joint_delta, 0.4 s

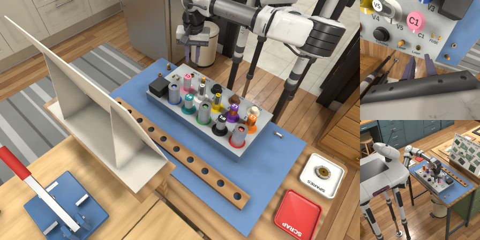R joints -46 109 75 129 66 89 62, 562 -135 1003, 0 1 -100, 55 -84 -1, 25. Torso joints 613. Base. Camera 1123 299 1572, -45 -39 -80, -66 75 0

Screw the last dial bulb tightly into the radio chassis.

R573500520475509491011500 B500500500
